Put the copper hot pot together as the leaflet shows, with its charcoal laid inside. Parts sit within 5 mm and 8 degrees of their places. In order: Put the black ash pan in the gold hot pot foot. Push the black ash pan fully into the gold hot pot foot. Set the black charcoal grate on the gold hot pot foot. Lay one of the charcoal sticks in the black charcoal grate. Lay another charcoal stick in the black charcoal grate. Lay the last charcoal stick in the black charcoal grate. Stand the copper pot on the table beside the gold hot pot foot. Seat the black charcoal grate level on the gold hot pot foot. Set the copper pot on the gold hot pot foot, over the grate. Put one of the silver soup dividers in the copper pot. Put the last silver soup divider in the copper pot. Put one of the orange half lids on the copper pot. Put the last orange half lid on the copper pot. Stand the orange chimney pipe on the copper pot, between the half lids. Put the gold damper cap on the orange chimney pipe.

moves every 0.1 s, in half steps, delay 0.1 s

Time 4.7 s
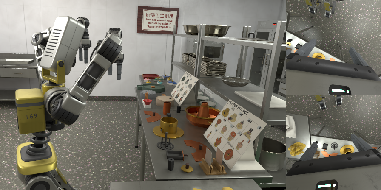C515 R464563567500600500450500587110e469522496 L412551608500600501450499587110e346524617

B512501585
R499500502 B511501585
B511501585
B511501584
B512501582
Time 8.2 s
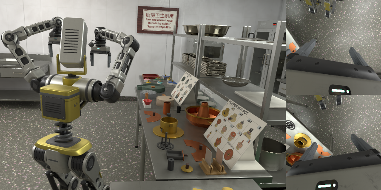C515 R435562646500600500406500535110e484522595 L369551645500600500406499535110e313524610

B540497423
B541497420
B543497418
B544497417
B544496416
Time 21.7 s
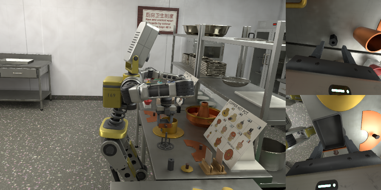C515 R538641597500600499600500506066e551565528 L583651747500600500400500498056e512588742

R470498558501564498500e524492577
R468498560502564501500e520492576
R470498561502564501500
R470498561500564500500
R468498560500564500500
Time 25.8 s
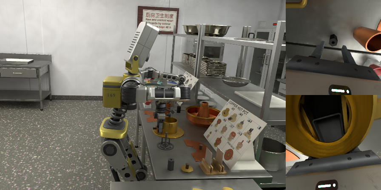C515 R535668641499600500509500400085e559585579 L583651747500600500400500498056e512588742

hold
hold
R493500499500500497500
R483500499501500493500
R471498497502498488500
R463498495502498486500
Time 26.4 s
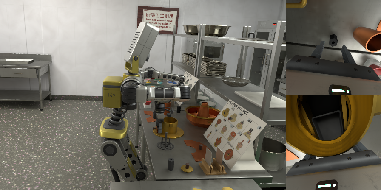C515 R533668641502600500509500400093e559585580 L583651747500600500400500498056e512588742

R467500496502500488500
R478500498501500493500e497510510
hold
hold
hold
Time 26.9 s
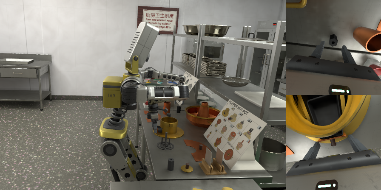C515 R527668640510599501510500401093e558585584 L584651747500600500400500498056e512588742

R500500500500500500470
hold
hold
hold
R502500501
R507500501
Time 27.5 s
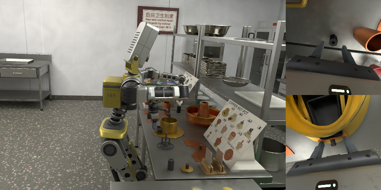C515 R527668640510599501510500401063e558585584 L583651747500600500400500498056e512588742

R517500501
R529500503
R534500503
R531500503
R524500502
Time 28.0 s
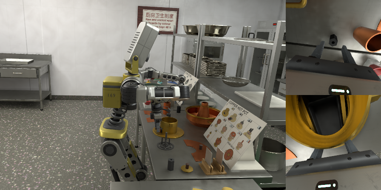C515 R533668640510599501510500401063e558585582 L583651747500600500400500498056e512588742

R514500502
hold
hold
R496482499500500497500
R490462499
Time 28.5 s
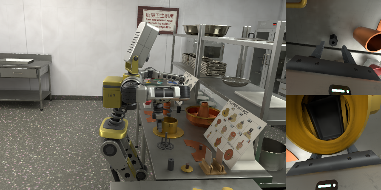C515 R535668641510599501510500401063e559584581 L583651747500600500400500498056e512588742

R485438496
R486420491
R496416476499498502500
R503424459500496503476
R511440434499494504500
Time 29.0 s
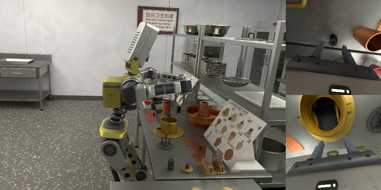C515 R533649637511599501511500401058e559575577 L583651747500600500400500498056e512588742

R515460413498492506500
R520478395499490507500e496482377
R522488383499488507500e484488364
R521494382498488509500e471494361
R518500388496488507500
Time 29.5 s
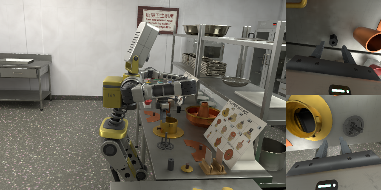C515 R538640607504600502521501402039e557568540 L583651747500600500400500498056e512588742

R517512402498490506500
R514520423497494503500
R510512448497496503500
R504498470
R503494487499498502500
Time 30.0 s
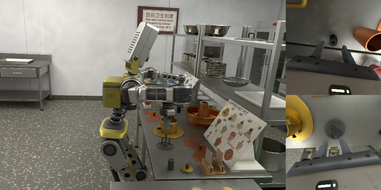C515 R541643590500600501527500404039e548571520 L583651747500600500400500498056e512588742

R501498496
hold
hold
R502508501
R502518501
R502530501
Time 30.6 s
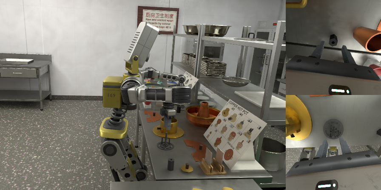C515 R542643589500600500528500404039e547571519 L583651747500600500400500498056e512588742

R502540501498502499500
R500542500
R500538500
R500526500
R500516500
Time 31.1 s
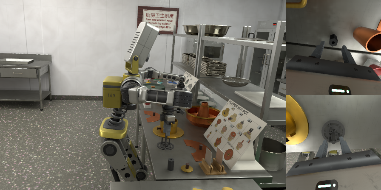C515 R542653589500600499527499404039e549578521 L583651747500600500400500498056e512588742

hold
hold
hold
R500500500500500500462
hold
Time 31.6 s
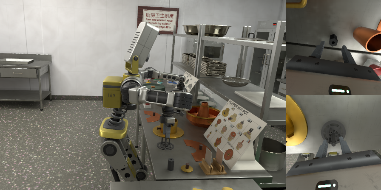C515 R542655589500600499527499404039e549578521 L583651747500600500400500498056e512588742

hold
hold
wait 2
R500488500e500484500
R500470500
R502438501
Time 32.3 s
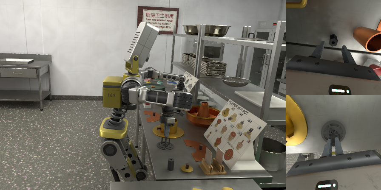C515 R542654589500600499527499404012e549577521 L584651747500600500400500498056e512588742

R500412503
R501404514501502498500
R505410528500506500500
R510428550500510500500e514452546
R513446571500512500500e524458567
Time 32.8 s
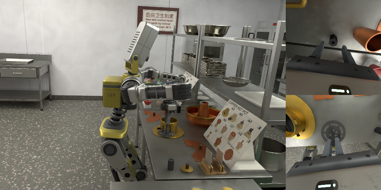C515 R542633592500600500525499403012e548565521 L583651747500600500400500498056e512588742

R517466592500516500500e534470591
R519478605500520500500e535480605
R520486613501522498500e528486612
R522490615501522498500e520492610
R520498608501520498500e512498604
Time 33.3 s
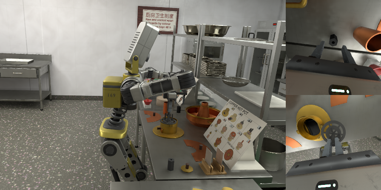C515 R547624617500600499509499400012e555558546 L584651747500600500400500498056e512588742

R519506596503518500500e505504593
R515518575503514500500
R511526556500510500500
R507524535500506500500
R504518517501504498500
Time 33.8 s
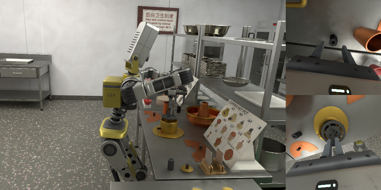C515 R551627640500600499494499400012e557559570 L583651747500600500400500498056e512588742

hold
R500502500
hold
hold
R500500500
R502504501
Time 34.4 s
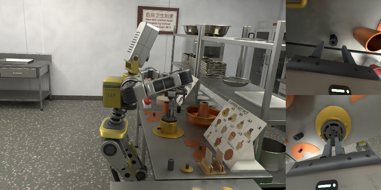C515 R551629642500600500492500400012e557561572 L583651747500600500400500498056e512588742

R502508501499500502500
R500512500
R500518500
R500522500
R500526500
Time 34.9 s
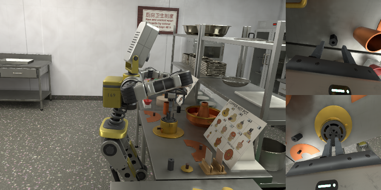C515 R552633642500600499492499400012e558562572 L583651747500600500400500498056e512588742

R500530500
R500532500
R500528500
R500518500
R500510500
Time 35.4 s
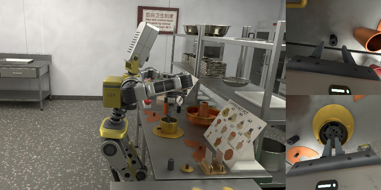C515 R552641642500600499492499400012e558566574 L584651747500600500400500498056e512588742

hold
hold
hold
R498502499500500500514
hold
hold
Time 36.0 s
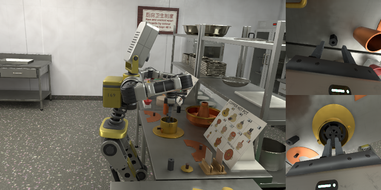C515 R551642642500600500492500400024e559567574 L583651747500600500400500498056e512588742

hold
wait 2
R500492500 L500506500
R501480498 L500516500502500501500
R501466493 L499530502
R500458482500498503500 L502540501
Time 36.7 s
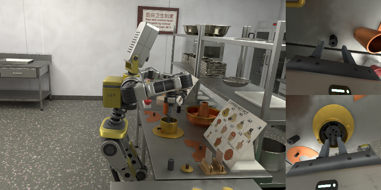C515 R552639642500600500492500400026e558566573 L583654747500600500400500498056e512588742

R498456462500494503500 L502540501
R496462442500492503531 L500534500
R494478420501490506500 L500524500
R494496401499488507500 L500514500500500500460
R494510388499486507500 L500506500500500500460
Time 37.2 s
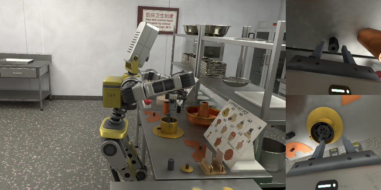C515 R551630627497600500499500400057e558561559 L584663747500600500400500498055e514591741

R492516381498486509500 L500502500500500500460
R492516381498486509500 L500502500500500500490
R492518381498484509500 L500502500500500500490
R494518380498484509500 L500502500500500500490
R494518380498484509500
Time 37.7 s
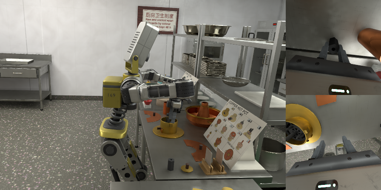C515 R549634595489599499513500401057e552566528 L584663747500600500400500498030e514591741

R494516380498486509500e426518402
R494516380496486507500e418516411
R495516381498484506500
R495518381496484507500
R494518380496486507500
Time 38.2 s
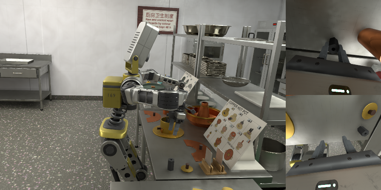C515 R547639562483598496527501404057e531572501 L584663747500600500400500498030e514591741

R495518381496486507500
R496522390496486507500
R496528402495488506500
R497536422496490505500
R499540445497492503500
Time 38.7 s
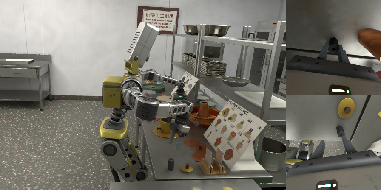C515 R545645533477597491539501408057e508580489 L584663747500600500400500498030e514591741

R501532467
R500522484
R501512496
hold
hold
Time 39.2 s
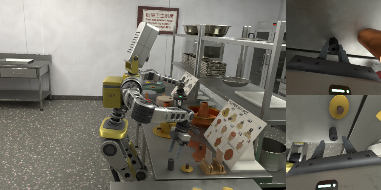C515 R545652527476597490541500409057e504582488 L584663747500600500400500498030e514591741

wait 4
R502498501
hold
hold
hold
L498492490
L492482478500502500500
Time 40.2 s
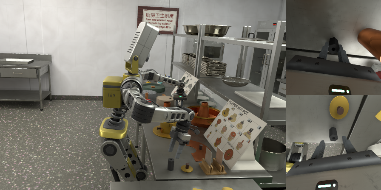C515 R545652527477597490541500409057e504582488 L584663747500600500400500498030e514591741

L486460457500506500500
L480442436500508500500
L474440413500510500500
L467448396499510502500
L463452388499512502500
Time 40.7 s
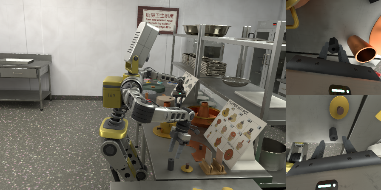C515 R545652527477597490541500409057e504582488 L579652733500600501400500504030e508588743

L463454385499514502500
L464454384499514502500
L464456381499512502500e526494493
L464456381499512502500e537490490
L463456383499514502500
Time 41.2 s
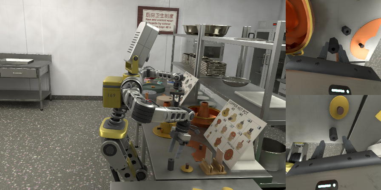C515 R545652527477597490541500409057e504582488 L569640702500600501401500516030e510586743

L463456383499514502500
L464454381499512502500
L465454382499512502500
L464454384499514502500
L464456384500514500500e590472427
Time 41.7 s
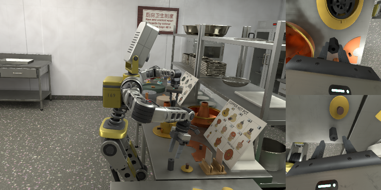C515 R545652527477597490541500409057e504582488 L559627671500600500404500527030e528584734

L464458387500512500500e586468416
L467470396499510502500e572472417
L472486412499510502500
L480512434498508499500
L486536454498504499500
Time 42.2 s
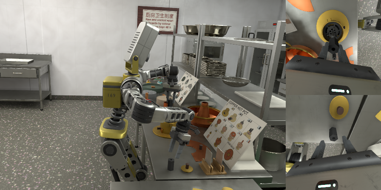C515 R545652527477597490541500409057e504582488 L550618642499600501408499538030e549577713

L492554475499502502500
L496560492
L498548499
L500528500
L500512500
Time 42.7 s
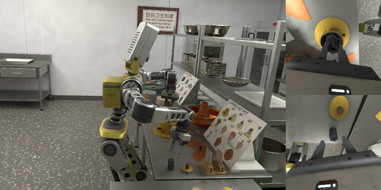C515 R545652527477597490541500409057e504582488 L548632635499600500408499540030e553584707

hold
hold
hold
L502502501
L502506501
L502512504
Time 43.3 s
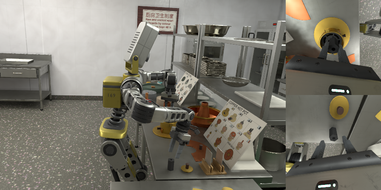C515 R545652527477597490541500409057e504582488 L548633636499600500408499540030e553585707

L503516505500502497500
L502520504
L502524504
L500526503
L499526502
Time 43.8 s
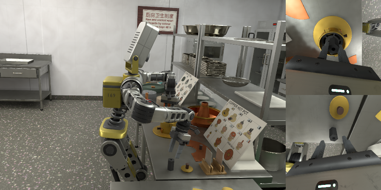C515 R545652527477597490541500409057e504582488 L549638637500600500409500541030e552587709

L500530500
L500536500
L500536500
L500530500
L500520500
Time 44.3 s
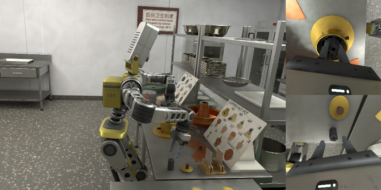C515 R545652527477597490541500409057e504582488 L549647637500600500409500541030e551592709

L500510500
L500504500
hold
hold
L500504500500500500512
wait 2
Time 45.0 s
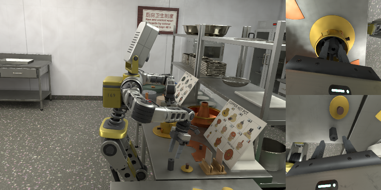C515 R545652527477597490541500409057e504582488 L549649637500600500409500541042e551594709

hold
hold
hold
R498508499 L500488500
R494516498 L500474500
R491528495 L502452501
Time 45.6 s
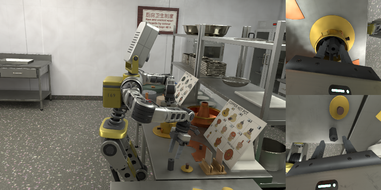C515 R545653527477597490541500409057e504582488 L549648637500600500409500541042e551593709

R491538495497498500500 L502434504
R490540497 L502428517500496500500
R490534497500500500500 L503436534500492500514
R494524498 L507460558500488500500e464472556
R497514497500500500460 L511488577500484503500
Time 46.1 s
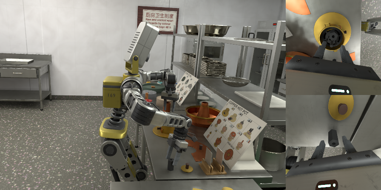C515 R542662526476596489541500409057e504584488 L549631642501600500407501537056e550585712

R500506500500500500460 L513516597500480503500
R500502500500500500460 L514534608500478500500
L513544615500476500500
L515546617500476500500
L514546614500476500500
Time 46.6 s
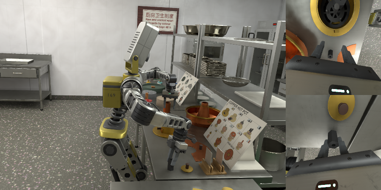C515 R542663526476596489541500409030e504584488 L553638670500600499402500518056e527586735

L514546608500478500500
L512550591503480500500
L509552573503484500500
L506534549500490500500
L504510529500494500500
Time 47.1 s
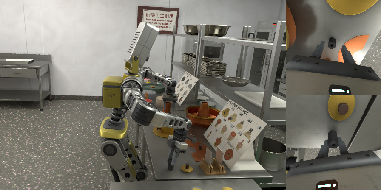C515 R542663526476596489541500409030e504584488 L556651695499600500400499500056e505587744

L503498513
hold
hold
hold
R499494510
R502486523500502500500e515490504 Le502500501
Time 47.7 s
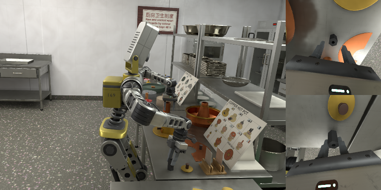C515 R542663526476596489541500409030e504584488 L556651697500600500400500499056e503587745

R507468542500504500500
R511452561500506500500
R512452586500506500500
R515458604500508500500
R517464613502508501500e600474552
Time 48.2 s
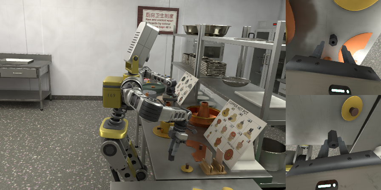C515 R544654540476597490538499407030e514581491 L556651697500600500400500499056e503587745

R516466618502510501500e601470563
R516468618501510498500
R518468619501510498500
R518468619502510501500
R518468619502510501500
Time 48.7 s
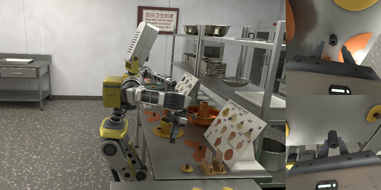C515 R548645571476597492530499405030e540574509 L556651697500600500400500499056e503587745

R516468618501510498500e560478597
R516468618501510498500
R518468619500508500500
R518468619502508501500
R516468618503510500500
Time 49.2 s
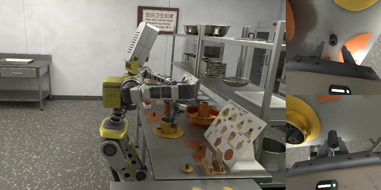C515 R553636604475596494521499402030e556570537 L556651697500600500400500499056e503587745

R516470618501510498500
R517476611501508498500
R515486601501508498500
R511500580501506498500
R511514559500504500500
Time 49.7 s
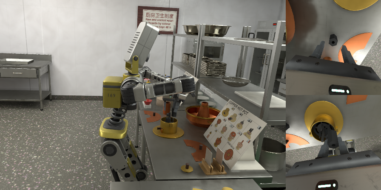C515 R557629634474597496513500401030e560568565 L556651697500600500400500499056e503587745

R507520535
R504518517501502498500
R503510505
hold
hold
